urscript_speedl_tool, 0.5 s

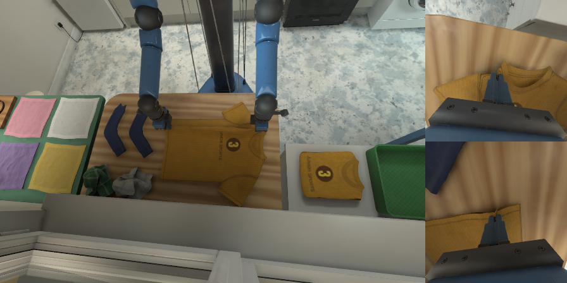R -325 846 373, 0 100 0, 7 0 100, 4. L 116 846 340, 0 100 0, -8 0 -100, 4. Base. Camera 1028, -11 94 32, 99 12 0

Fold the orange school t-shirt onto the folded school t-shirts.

speedl(in_tool([0.001, 0.001, -0.046, 0.01, 0.00, 0.01]), a=5) # right
rq_move(255) # right
speedl(in_tool([-0.001, 0.001, -0.047, 0.02, 0.01, 0.00]), a=5) # left
rq_move(255) # left
set_base([0.000, 0.000, 0.000])
